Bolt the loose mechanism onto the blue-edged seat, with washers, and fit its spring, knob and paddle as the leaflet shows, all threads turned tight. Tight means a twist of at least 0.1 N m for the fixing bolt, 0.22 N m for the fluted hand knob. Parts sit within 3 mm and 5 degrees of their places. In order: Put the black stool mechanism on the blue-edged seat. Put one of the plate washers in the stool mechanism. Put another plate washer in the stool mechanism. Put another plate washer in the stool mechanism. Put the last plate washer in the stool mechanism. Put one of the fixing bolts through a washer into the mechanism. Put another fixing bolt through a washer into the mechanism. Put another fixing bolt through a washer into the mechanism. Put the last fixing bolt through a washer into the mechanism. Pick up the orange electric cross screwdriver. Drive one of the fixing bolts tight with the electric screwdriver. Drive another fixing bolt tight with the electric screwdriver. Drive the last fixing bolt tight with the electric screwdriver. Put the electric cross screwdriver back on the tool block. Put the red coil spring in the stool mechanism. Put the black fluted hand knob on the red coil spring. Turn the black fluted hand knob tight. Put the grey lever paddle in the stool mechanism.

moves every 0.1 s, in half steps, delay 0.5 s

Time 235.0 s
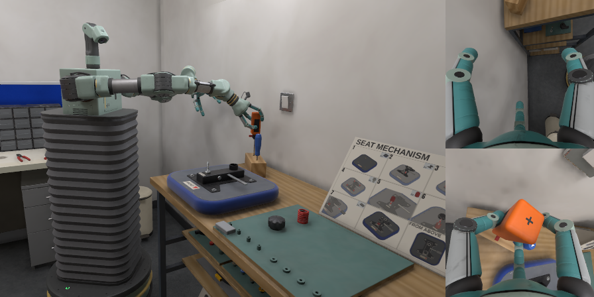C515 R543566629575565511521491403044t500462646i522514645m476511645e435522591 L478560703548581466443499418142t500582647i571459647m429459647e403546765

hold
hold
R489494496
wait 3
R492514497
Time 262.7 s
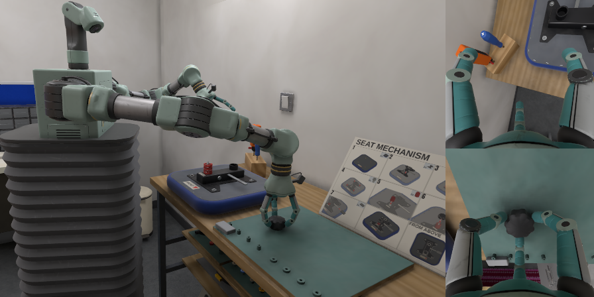C515 R545616472500600500506500400049t500467647i528516647m471516647e483535446 L496560611554581477463499407142t500582647i571459647m429459647e410546654

Rm515491495
hold
hold
hold
hold
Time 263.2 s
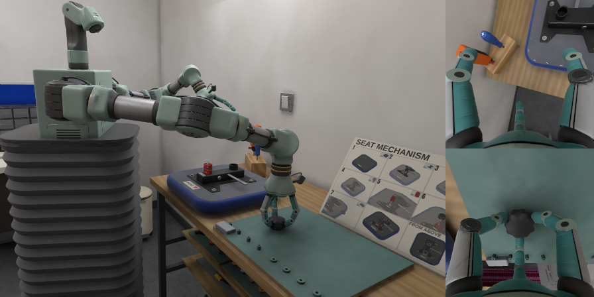C515 R546616472500600500506500400046t500469646i527515646m473516646e483535446 L496560611554581477463499407142t500582647i571459647m429459647e410546654

R495496498
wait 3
R494476501500496496500
R491458509500492491500
R485436528500486482500
R475424553502480477500
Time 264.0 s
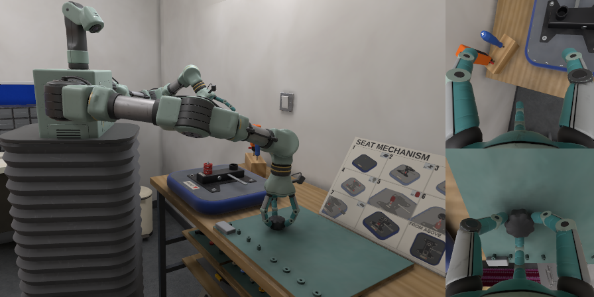C515 R545616472500600500506500400046t500469646i527515646m473515647e483535446 L496560611554581477463499407142t500582647i571459647m429459647e410546654

R460418578502476472500
R447416597503472474500
R431420605503470474500
R420426609504468476500e492438497
